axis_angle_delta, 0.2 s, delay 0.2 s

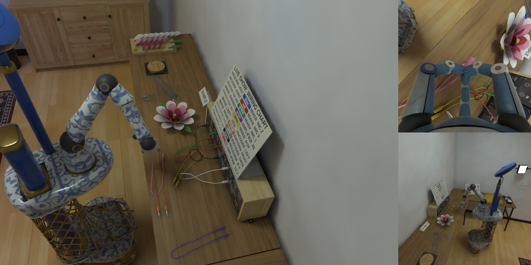R 431 -55 125, 27 52 -81, 96 -3 29, 1, tips 0 -9 133, 5 3 130, -7 6 134. Base. Camera 49 -1073 1430, 38 56 -74, 86 -51 5

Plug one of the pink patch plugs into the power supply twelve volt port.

position: 3.7 -4.3 4.2; rotation: 0.08 -0.06 -0.99 16.6; gripper: 0.0; thumb: 0.0 0.8 -0.5; index: -0.6 -0.3 -0.4; middle: 1.1 -0.8 -0.9
base: 0.0 0.0 0.0
